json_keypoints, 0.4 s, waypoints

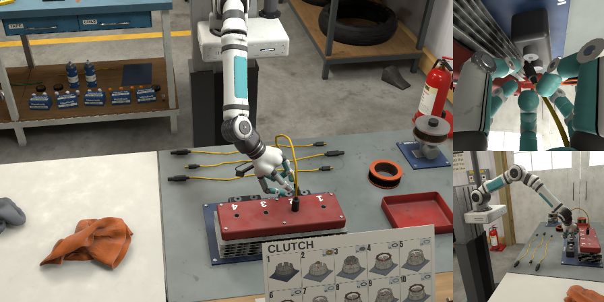R 729 90 114, 17 62 -77, -41 75 52, 34, tips 0 -31 146, 26 -8 108, 14 20 147, 12 -17 93, -23 -8 147. Base. Camera 1893 -266 1164, -79 11 -61, 14 99 0
{"arm": {"points": [709.6, 15.4, 205.7, 740.6, 69.5, 99.7, 718.4, 110.4, 128.0], "thumb": [0.0, -30.7, 146.4], "index": [25.7, -8.1, 108.5], "middle": [14.0, 19.6, 146.6], "ring": [12.3, -16.9, 93.0], "little": [-23.0, -7.8, 147.1]}, "base": [0.0, 0.0, 0.000]}

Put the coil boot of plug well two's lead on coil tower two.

{"arm": {"points": [705.0, 16.0, 205.0, 736.1, 70.2, 99.0, 713.9, 111.0, 127.4], "index": [25.7, -8.2, 108.4], "middle": [13.8, 19.7, 146.9], "ring": [12.2, -16.8, 93.0], "little": [-23.5, -7.8, 147.7]}, "base": [0.0, -0.1, 0.000]}
